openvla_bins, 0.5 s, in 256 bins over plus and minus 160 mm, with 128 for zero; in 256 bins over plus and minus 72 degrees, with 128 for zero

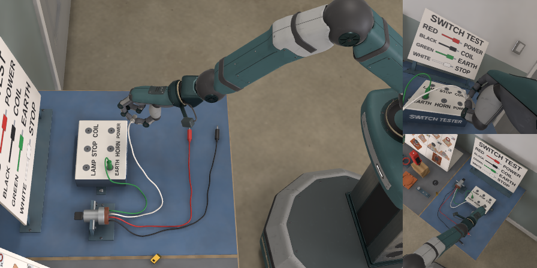R -173 -33 1526, -47 61 63, -85 -50 -16, 1, tips 17 34 106, 19 56 108, 7 44 64. Camera 2285, 6 -50 -87

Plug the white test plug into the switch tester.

68 149 116 63 117 157 0 128 129 128 128 127 128 128 128 127
